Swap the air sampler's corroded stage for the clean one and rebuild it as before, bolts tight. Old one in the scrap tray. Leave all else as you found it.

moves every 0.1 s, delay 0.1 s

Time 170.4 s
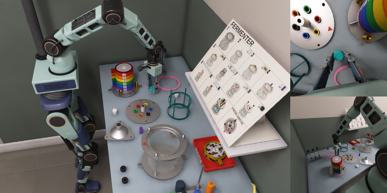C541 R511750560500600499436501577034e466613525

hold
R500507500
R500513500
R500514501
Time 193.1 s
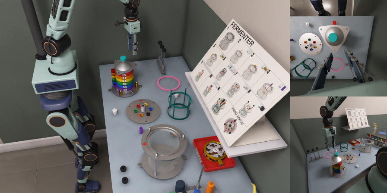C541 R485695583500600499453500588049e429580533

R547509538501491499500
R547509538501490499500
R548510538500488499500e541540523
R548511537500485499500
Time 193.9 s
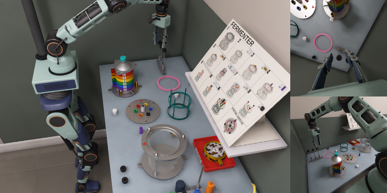C541 R525703615498600499423499564048e466614553

R509502505500494498500
hold
hold
hold
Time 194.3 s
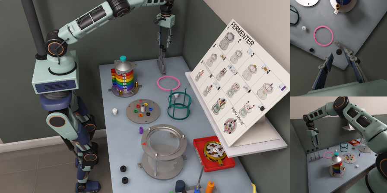C541 R530705618500600499416500555046e469620558

hold
hold
R501506501500500500497
R502513503500500501495
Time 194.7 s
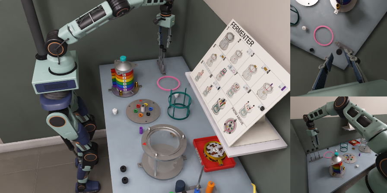C541 R530705618500600499417501555046e469620557

R502519503
R501520503
R500518501
R500514501500500500460
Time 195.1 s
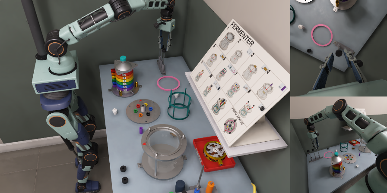C541 R531713619499600499417500555041e470624559

R500508500
hold
hold
hold
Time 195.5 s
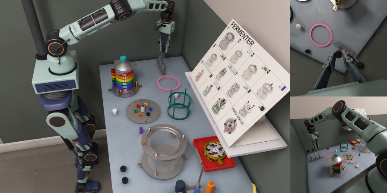C541 R531716619499600499417500555026e471626559

hold
hold
hold
R500489500
R500478500
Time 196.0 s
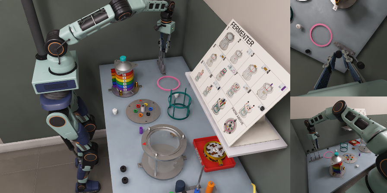C541 R531715619499600499417499555025e471625559

R499467499501500499500e496487495
R499462499
R499459498
R497461498500497500500
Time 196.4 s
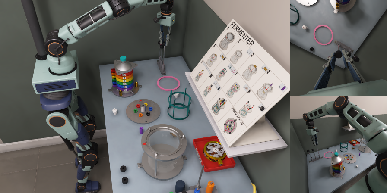C541 R531701619500600500417500555025e469620558

R489470491500486500500
R481477481500474500500
R472478472500462501500e486471461
R466477468500454501500e483471455
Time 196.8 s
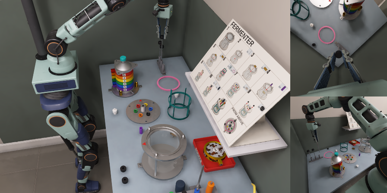C541 R525688613501600500405501530025e464610552

R463476466500450501500e478472455
R461475465500448501500e476475457
R461474465499448502500e474479458
R462474465499448502500e474483459
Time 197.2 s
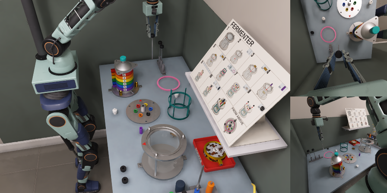C541 R508677598502600501410502456025e454598532

R462475465499448502500e473487459
R463476466499450501500e474492459
R467479471500456501500
R473482476500463502500
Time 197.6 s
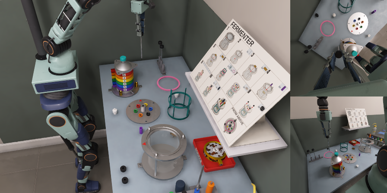C541 R492666583502600500465501406025e441591514

R482488483500474502500
R490493490500484502500
R496496496499493501500
hold
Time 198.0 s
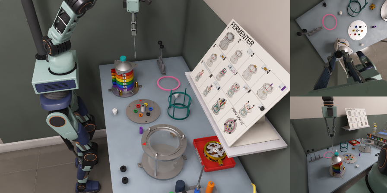C541 R485662577500600501499501400025e436592503

R500500500500500500500
hold
hold
R501507500
